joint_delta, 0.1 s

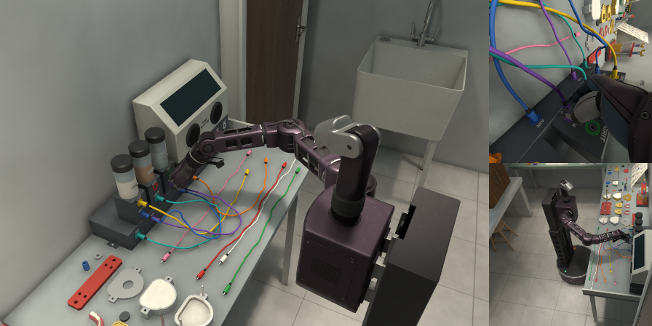R joints 86 38 -95 75 98 -43 -81, 646 -138 102, 63 -14 -76, -10 96 -26, 1, tips 14 30 104, 13 50 105, 6 38 52, -9 36 47, -18 35 43. Torso joints 664. Base. Camera -82 630 1012, 41 -67 -62, -85 -52 0

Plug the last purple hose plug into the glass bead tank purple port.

R498493505482506498488499t502527487i506473486r500500500l501499501 B500500500
